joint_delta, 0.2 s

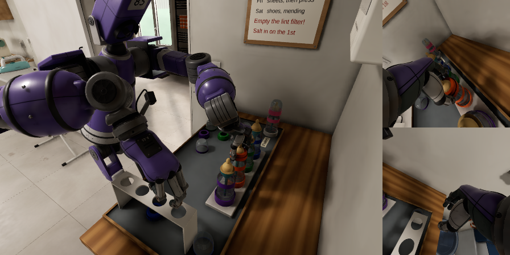R joints 127 68 -98 107 71 -72 52, 527 -317 1143, 1 0 -100, 99 -17 0, 42, tips 15 18 124, 24 75 125, 7 75 125, -10 40 66. L joints 111 -8 -100 47 72 -110 131, 571 6 1042, -1 0 -100, -17 -99 0, 50, tips 15 -13 124, 24 -78 125, 6 -78 125, -10 -42 56. Torso joints 487. Base. Camera 733 -527 1477, -47 71 -53, 84 54 -2

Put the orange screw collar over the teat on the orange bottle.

R500499500499500500499500t500500500i500500500m500500500r500500500 L498498499496499502499485t501477496i499511499m501512497r500501500 B500500500
